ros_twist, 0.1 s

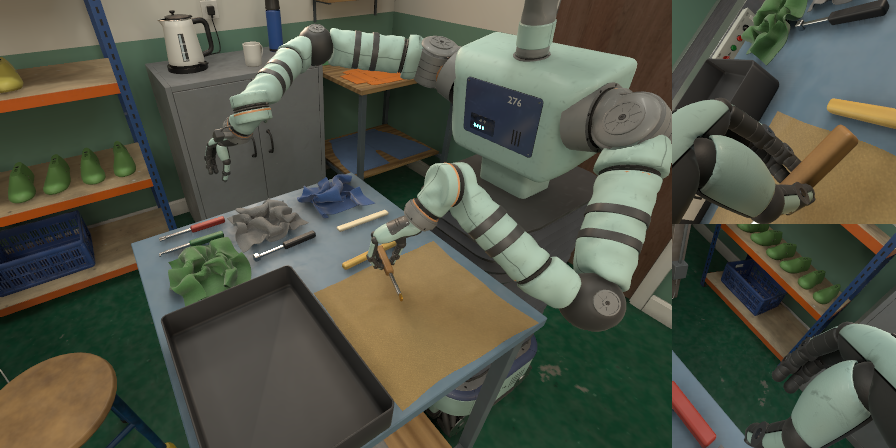R 652 -340 133, 23 6 -97, 26 -97 0, 38, tips 13 14 105, 18 64 105, 3 64 105. L 455 61 62, 0 -1 -100, -92 39 -1, 11, tips 13 -26 104, 17 -49 105, 3 -49 105. Base. Camera 829 481 576, -42 -68 -60, -85 53 -1

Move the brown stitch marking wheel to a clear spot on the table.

right_twist: {linear: {x: 0.000, y: 0.000, z: 0.000}, angular: {x: 0.00, y: 0.00, z: 0.00}}
right_gripper: {position: 0.038}
right_thumb: {thumb_x: 0.000, thumb_y: 0.000, thumb_z: 0.000}
right_index: {index_x: 0.000, index_y: 0.000, index_z: 0.000}
right_middle: {middle_x: 0.000, middle_y: 0.000, middle_z: 0.000}
left_twist: {linear: {x: -0.027, y: 0.080, z: -0.001}, angular: {x: -0.03, y: -0.01, z: 0.62}}
left_gripper: {position: 0.000}
left_thumb: {thumb_x: 0.000, thumb_y: 0.000, thumb_z: 0.000}
left_index: {index_x: 0.000, index_y: 0.000, index_z: 0.000}
left_middle: {middle_x: 0.000, middle_y: 0.000, middle_z: 0.000}
cmd_vel: {linear: {x: 0.000, y: 0.000}, angular: {z: 0.00}}
